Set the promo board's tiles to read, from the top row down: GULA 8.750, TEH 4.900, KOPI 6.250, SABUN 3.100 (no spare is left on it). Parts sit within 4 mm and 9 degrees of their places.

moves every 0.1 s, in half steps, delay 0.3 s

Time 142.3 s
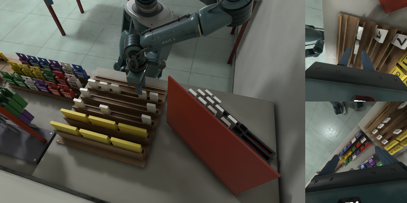C557 R400584409500600500565500424110e369540477 L479655361500600500472500404034e550574369

hold
L500506500
L501516499
L503524500
L503528500
L500522500
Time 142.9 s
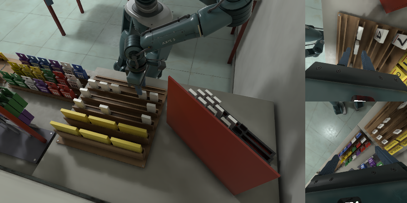C557 R400584409500600500565500424110e369540477 L480656361500600500472500404034e549574369

L500514500
L500506500
L500502500
hold
L500500500500500500466
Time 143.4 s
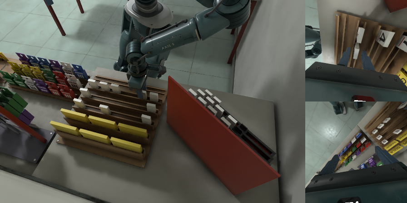C557 R400584409500600500565500424110e369540477 L480661361500600500472500404034e548575368

hold
hold
hold
hold
hold
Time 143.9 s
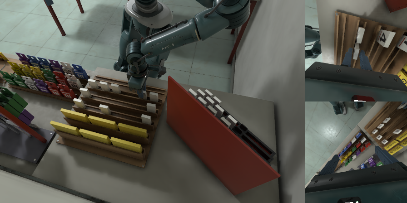C557 R400584409500600500565500424110e369540477 L480662361500600500472500404019e548575368

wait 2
L500488500
L500470500
L500442500
L504422501
L524416503500502500500
